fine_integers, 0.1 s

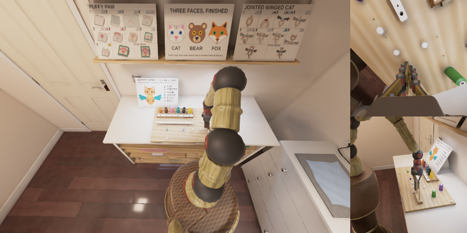R 381 -375 931, -15 -9 -98, 54 -84 0, 0. Base. Camera 41 150 1812, 52 -30 -80, -50 -87 0
38061,-37457,93150,29579,8644,-2640,0,0,0,0

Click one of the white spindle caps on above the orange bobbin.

38089,-37555,93516,29595,8652,-2642,0,11,-3,1
